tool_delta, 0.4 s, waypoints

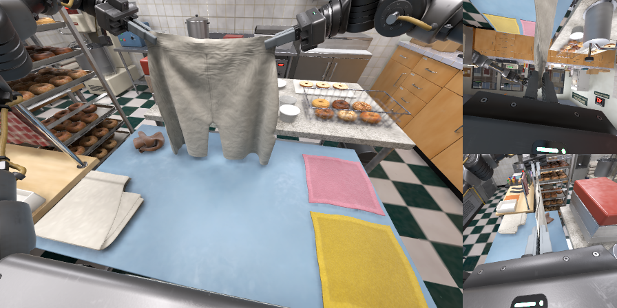R 102 89 501, -92 35 17, 14 -11 98, 3. L -228 87 562, 87 47 -13, 20 -12 97, 9. Base. Head 9 46. Camera 1418, 0 72 70, 100 0 0

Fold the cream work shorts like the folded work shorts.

R499499498515503497497 L497498502515497505491 B500500500
